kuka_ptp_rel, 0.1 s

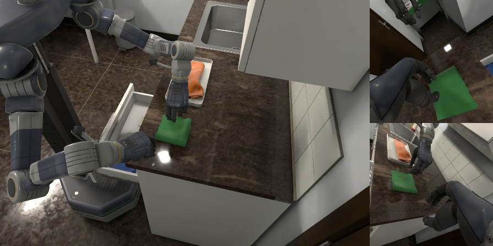R joints 68 56 -46 99 91 -93 -38, 459 -272 1077, 15 21 -97, 55 80 26, 30, tips 15 25 124, 24 69 125, 6 69 125, -10 40 66, -21 39 59. L joints 11 61 -50 79 71 -87 -34, 495 -40 1010, 0 0 -100, -8 100 0, 26, tips 15 -26 124, 24 -67 125, 6 -67 125, -10 -40 66, -21 -39 60. Torso joints 604. Base. Camera 658 -655 1761, -11 61 -79, 97 23 3

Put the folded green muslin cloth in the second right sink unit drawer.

R: GRIP(29.8)
L: PTP_REL {A1 -1.64, A2 0.12, A3 -0.44, A4 -1.61, A5 -0.45, A6 0.88, A7 -0.69}
L: GRIP(25.5)
